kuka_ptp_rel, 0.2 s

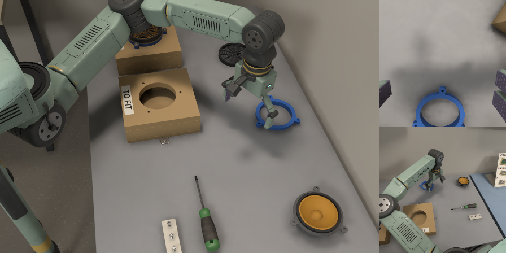R joints -20 103 78 95 75 101 100, 673 -246 107, -1 0 -100, -4 100 0, 120. Torso joints 618. Base. Camera 124 -688 873, 40 50 -77, 78 -63 0

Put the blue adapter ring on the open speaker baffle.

PTP_REL {A1 1.91, A2 -1.97, A3 3.05, A4 -6.90, A5 3.23, A6 -1.29, A7 5.55}
